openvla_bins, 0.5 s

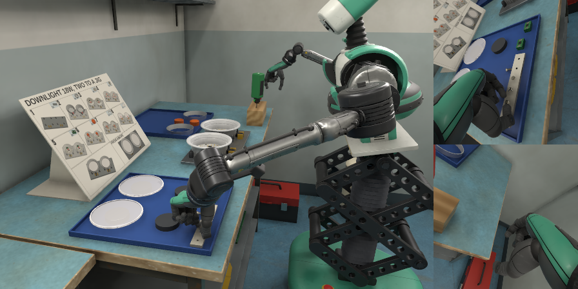R 293 -297 1682, -1 93 37, -92 -16 37, 35, tips 15 13 125, 15 81 125, 6 43 74, -10 40 66, -22 39 59. L -37 191 710, 1 93 36, 45 32 -84, 5, tips 17 -32 107, 18 -62 108, 6 -43 74, -10 -40 66, -22 -39 60. Base. Camera 1229, 0 -93 -36

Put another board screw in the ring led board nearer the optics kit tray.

128 128 128 128 128 128 93 128 128 128 128 128 128 128 128 128 128 128 128 128 128 128 128 128 128 128 128 128 0 128 126 128 129 133 128 128 128 128 128 128 128 128 128 128 128 128 128
